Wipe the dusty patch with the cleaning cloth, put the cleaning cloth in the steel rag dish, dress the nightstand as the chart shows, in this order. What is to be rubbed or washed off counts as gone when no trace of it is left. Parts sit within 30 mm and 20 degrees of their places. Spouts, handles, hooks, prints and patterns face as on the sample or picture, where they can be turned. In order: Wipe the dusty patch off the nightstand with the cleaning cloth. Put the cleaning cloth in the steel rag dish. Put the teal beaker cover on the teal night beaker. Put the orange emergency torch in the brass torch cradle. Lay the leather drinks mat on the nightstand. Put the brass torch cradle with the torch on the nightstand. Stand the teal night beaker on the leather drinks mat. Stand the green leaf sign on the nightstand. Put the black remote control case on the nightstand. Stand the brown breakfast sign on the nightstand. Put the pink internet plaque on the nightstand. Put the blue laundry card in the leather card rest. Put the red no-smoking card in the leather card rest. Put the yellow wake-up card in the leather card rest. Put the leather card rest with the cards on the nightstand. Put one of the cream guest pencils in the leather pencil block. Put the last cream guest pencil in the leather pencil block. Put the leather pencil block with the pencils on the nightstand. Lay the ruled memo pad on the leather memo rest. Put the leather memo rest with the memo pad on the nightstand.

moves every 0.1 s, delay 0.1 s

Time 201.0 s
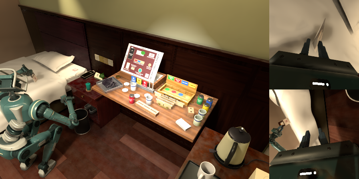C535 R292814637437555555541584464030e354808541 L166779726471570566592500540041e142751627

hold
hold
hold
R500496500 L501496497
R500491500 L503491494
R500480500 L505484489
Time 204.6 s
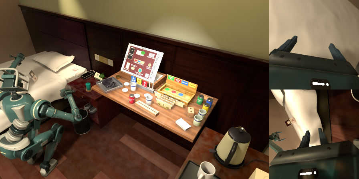C535 R300794642437555555541584464030e363802554 L139745714429570504506500600110e175731640

B537469501
B540467501
B541466500
B539468500
B535470500
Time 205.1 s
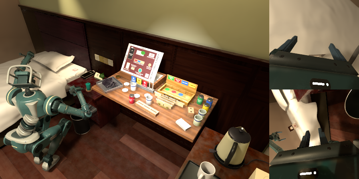C535 R320794656437555555541584464030e386802569 L160745728428570504506500600110e197731655

B530476501
B522482500
B513489500
hold
hold
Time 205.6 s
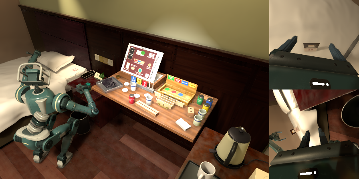C535 R331794663437555555541584464030e397802576 L171745735428570504506500600110e209731662

hold
hold
hold
L500505500
L500511500
L499523500
